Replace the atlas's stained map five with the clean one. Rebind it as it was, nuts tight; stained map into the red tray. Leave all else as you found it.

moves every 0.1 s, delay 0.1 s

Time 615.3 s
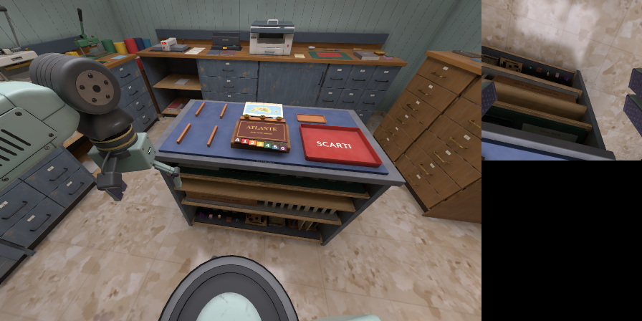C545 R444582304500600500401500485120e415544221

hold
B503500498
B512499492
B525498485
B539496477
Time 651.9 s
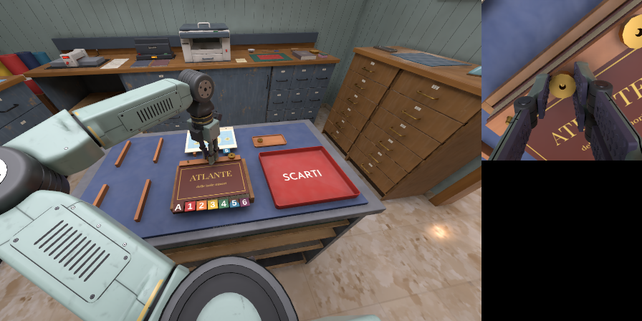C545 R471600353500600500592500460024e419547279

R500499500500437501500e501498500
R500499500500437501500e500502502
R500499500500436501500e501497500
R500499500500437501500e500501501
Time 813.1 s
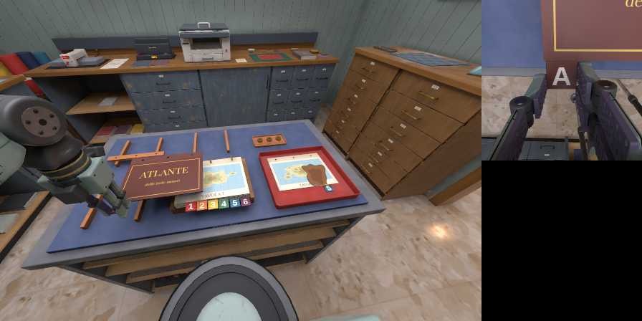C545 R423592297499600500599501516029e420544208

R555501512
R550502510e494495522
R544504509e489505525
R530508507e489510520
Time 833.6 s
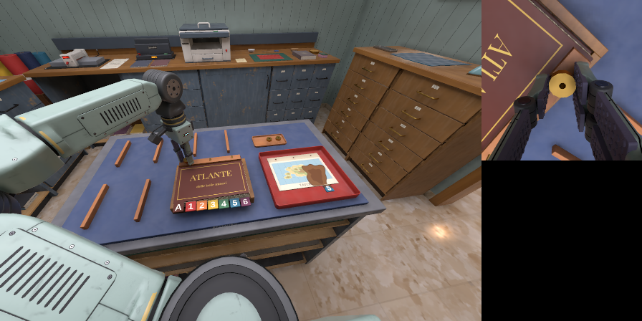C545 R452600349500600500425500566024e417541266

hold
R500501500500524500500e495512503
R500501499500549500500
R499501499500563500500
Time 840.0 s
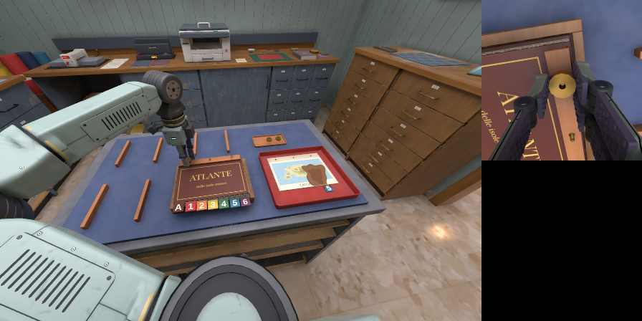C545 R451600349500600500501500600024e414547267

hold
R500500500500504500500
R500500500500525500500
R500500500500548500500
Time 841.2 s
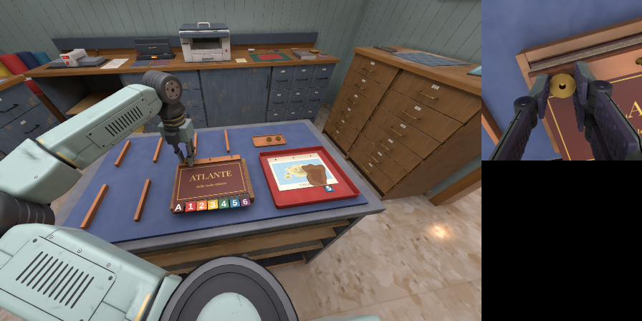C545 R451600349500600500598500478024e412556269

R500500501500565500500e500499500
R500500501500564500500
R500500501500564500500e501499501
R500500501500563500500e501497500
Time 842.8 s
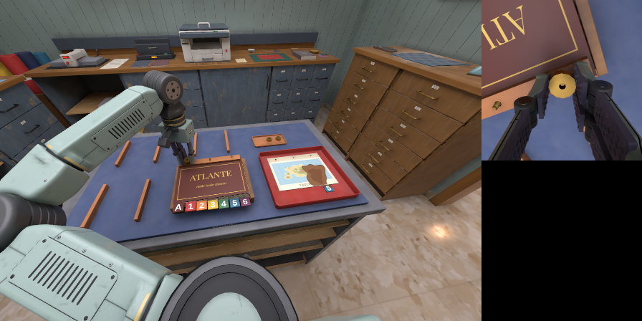C545 R451600349500600500403500524024e412561271

R500500500500500500510
R500500500500500500509
hold
hold
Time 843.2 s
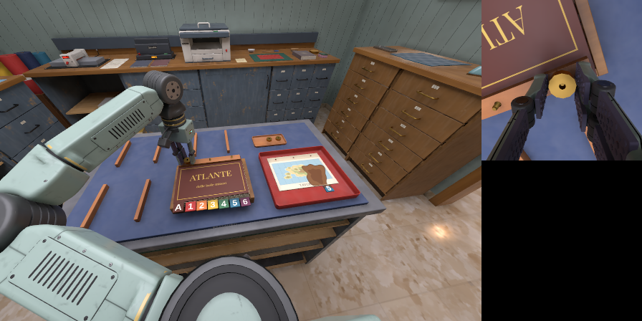C545 R451600349500600500403500524031e412561271

R500499500500496500500
R500500500500475500500
R500500501500452500500
R500500500500440500500
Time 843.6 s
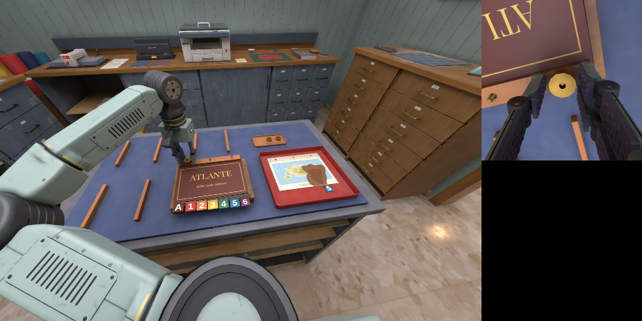C545 R451600349500600500400500502033e412560271

R499500500500436500500e504480494
R499500500500435500500
R499500500500436500500
R500500500500437500500
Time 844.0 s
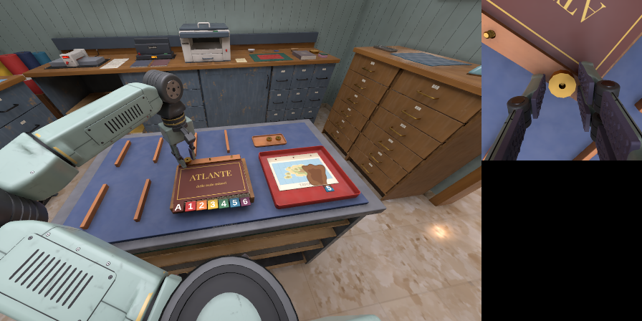C545 R451600350500600500436500423033e413552269

R499500500500436500500
R500499500500436500500e502493498
R500500499500435500500
R500500500500437500500e499502500
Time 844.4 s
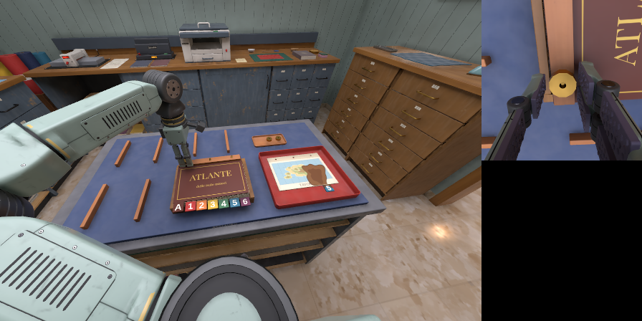C545 R451600350500600500520500402033e415546267

R499500499500436500500e500499499
R500500500500437500500e498505500
R500500499500436501500e500498499
R501500500500436501500e499503501
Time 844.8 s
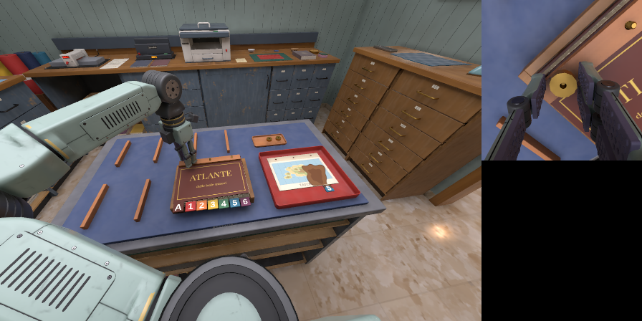C545 R451600349500600500589500455033e415546267

R501500499500436500500e500499499
R501500500500437500500e499503500
R500500500500436500500e501497499
R500500500500435500500e500501500
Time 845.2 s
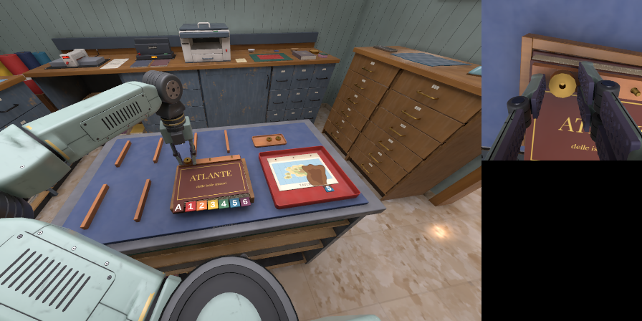C545 R451600349500600500591500542033e415546267

R500500500500437500500e500499499
R501500500500437500500e499502501
R501500500500440501482e500500501
R501500500500461500500
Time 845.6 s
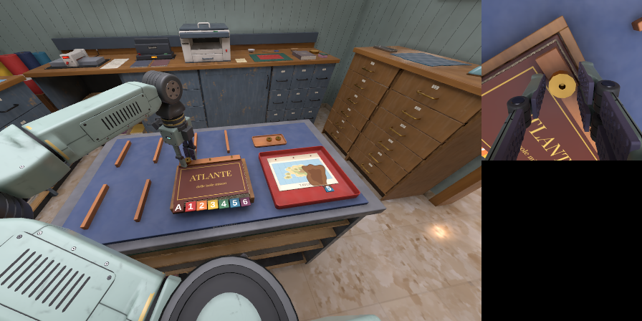C545 R451600349500600500525500597033e415547267

R500500500500483500500
hold
hold
hold
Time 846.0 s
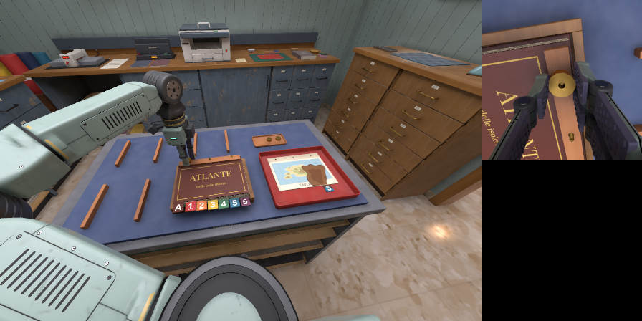C545 R452600349500600500501500600024e415546267

R499500500500504500500
R499500500500525500500
R499500500500548500500
R499500500500562500500
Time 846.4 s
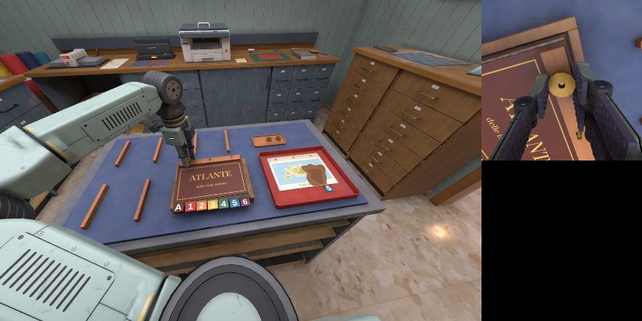C545 R451600349500600500522500597024e414547267

R499500500500564500500
R499500500500564500500
R499500501500563500500e498510504
R499500501500564500500e500503502
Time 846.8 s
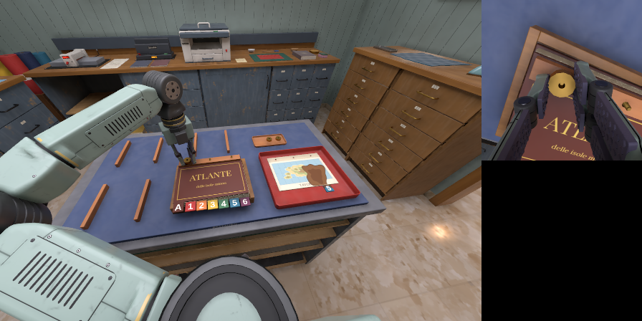C545 R451600349500600500590500544024e412555269

R499500501500565500500
R499500501500564500500e501497500
R500500501500564500500
R500500501500564500500e501495499
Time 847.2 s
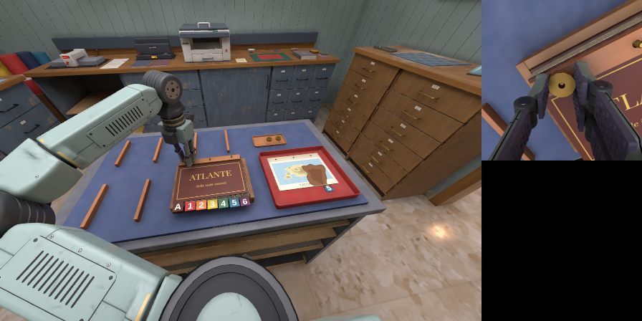C545 R451600349500600500590500456024e412556269

R500500501500564500500e501498501
R501500500500565500500
R501500500500564500500e500499500
R501500500500563500500
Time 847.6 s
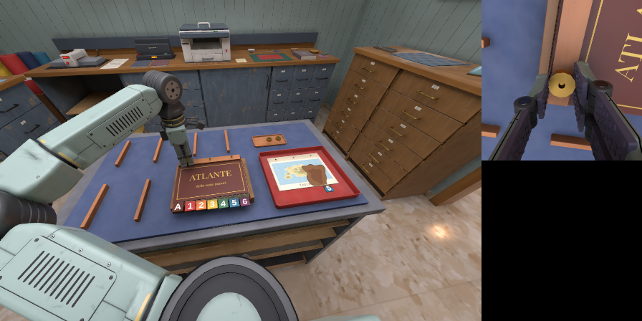C545 R451600349500600500522500402024e412556270

R502500500500564500500e501497500
R502500500500564500500e501498500
R502500500499563500500
R501500500499563500500e500499500
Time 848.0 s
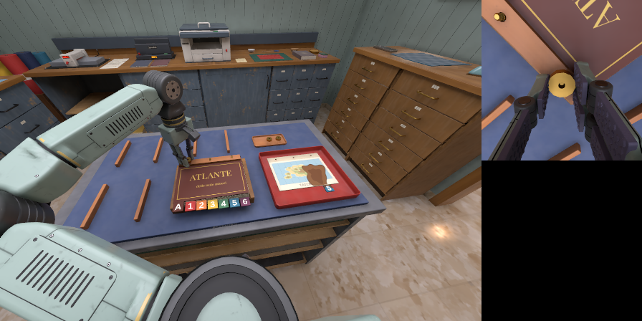C545 R451600350500600501437500422024e412555269

R501500499499564499500e500499500
R501500499500565500500
R501500499500560500500
R501500499500540500500
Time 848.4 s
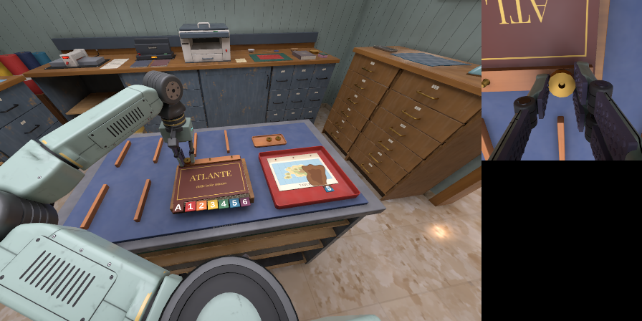C545 R451600350500600501400500500024e412557270

hold
R501500499499503500500
hold
hold
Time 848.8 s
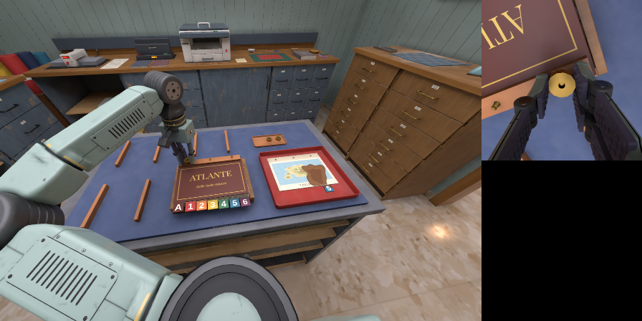C545 R451600350500600500403500524024e412560271

R500500499500499500510
R500500499500499500509
hold
hold
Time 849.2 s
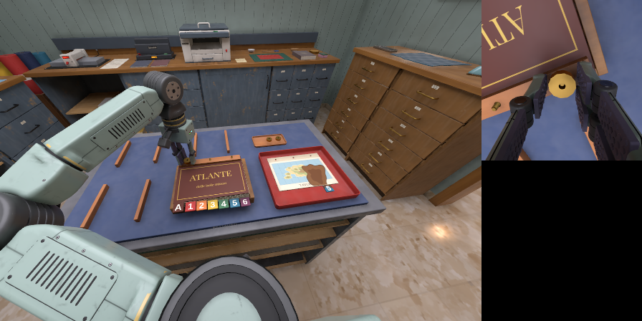C545 R451600349500600501403500524033e412560271

R500500501499496500500
R500500501500476500500
R500500500500453500500
R499500499500440500500
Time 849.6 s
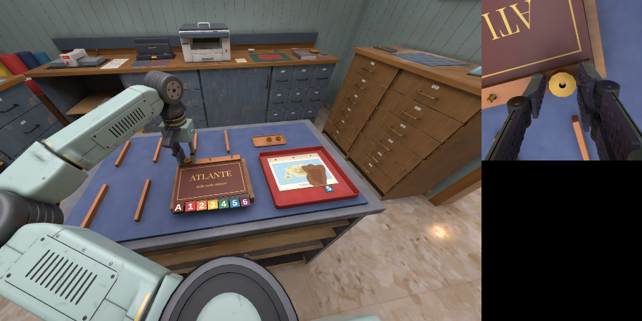C545 R451600350500600500400500502033e412559271

R499499500500438500500
R500500501500437500500e504480493
R500500500500438500500
R499500500500438500500
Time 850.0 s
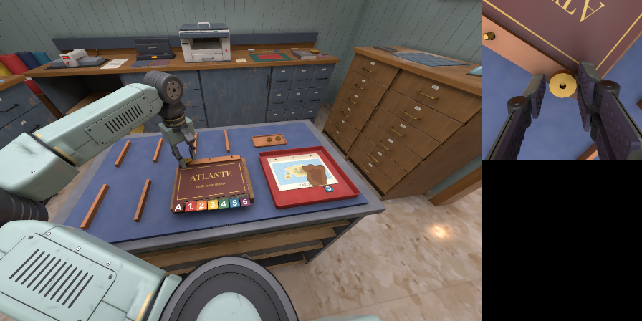C545 R451600350500600500435500424033e413552269

R499499500500438500500e503489496
R499500500500437500500e501495498
R500500499500437500500e501497498
R500500499500437501500e500500499
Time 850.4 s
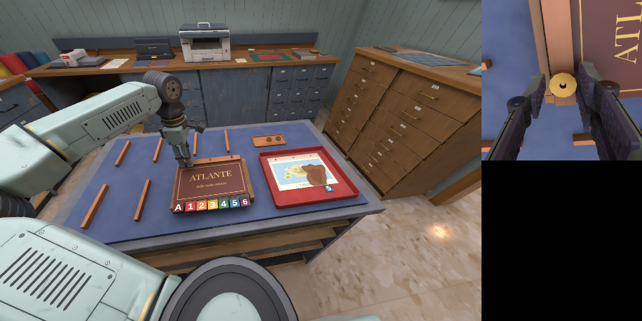C545 R451600350500600500517500401033e415547267

R500500500500438501500e500500500
R500500500500437500500e499502501
R500500499500437500500
R500500499500438500500e499502499
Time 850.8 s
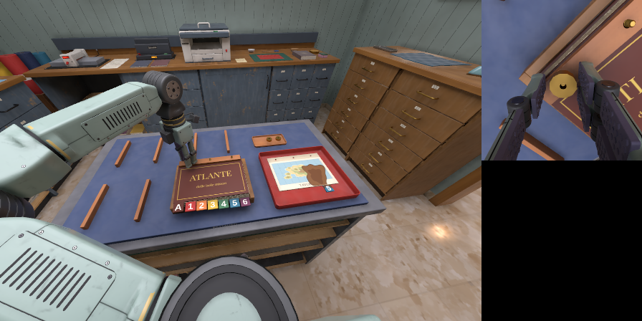C545 R451600349500600500587500451033e415547267

R501499500500438500500e500500500
R501501500500437500500e498506501
R500500500500438501500e501498500
R501500500500438500500e499504501
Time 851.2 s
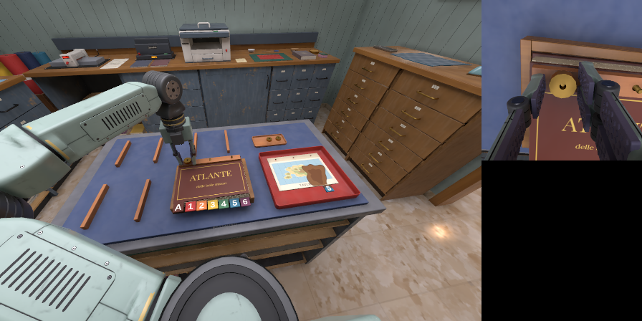C545 R451600349500600500594500535033e415546267

R500499500500441500482e500499500
R500500500500462500500
hold
R501500500500497500500
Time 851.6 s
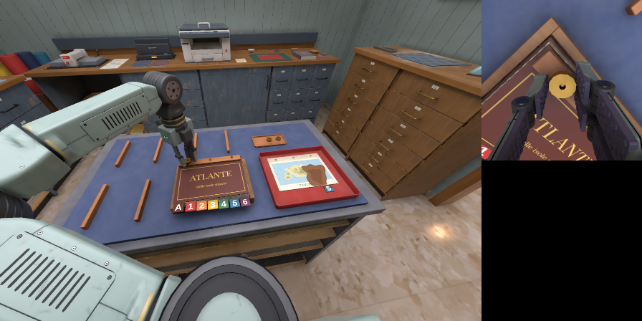C545 R451600349500600500551500586025e415546267

hold
hold
hold
hold
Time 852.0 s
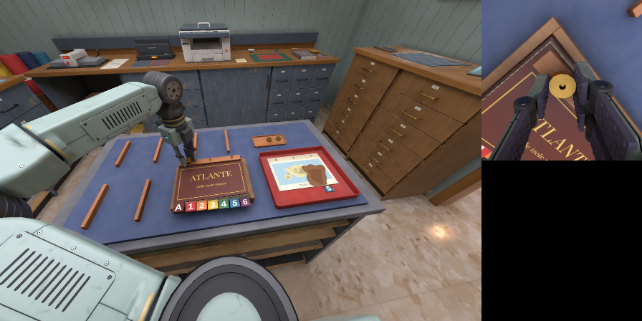C545 R451600349500600500551500586024e415546267

R500500500500504500500
R500500500500525500500
R500500500500547500500
R500500500500560500500
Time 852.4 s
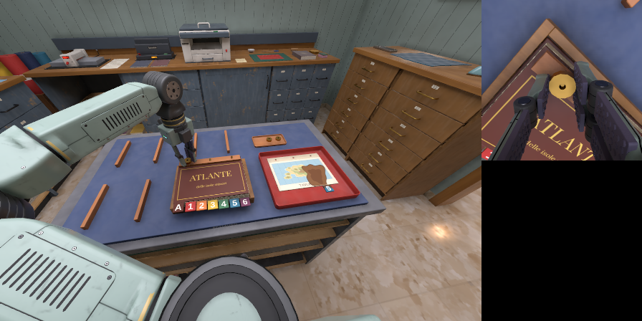C545 R451600349500600500569500572024e414547267

R500500500500562500500
R500500500500564500500
R500500500500563500500
R500500500500562500500e499504500
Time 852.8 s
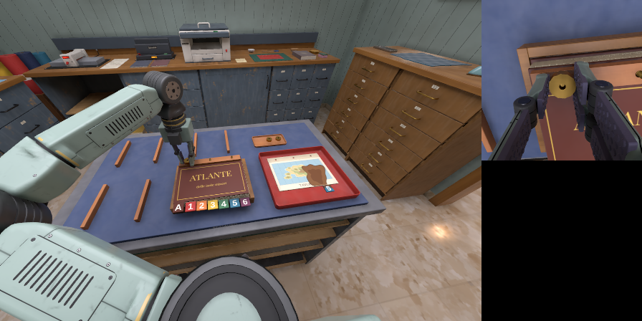C545 R451600349500600500600500493024e413554269

R500500500500562500500
R500500500500563500500e501497500
R500500500499563500500e500499500
R500500500499563500500e500501501
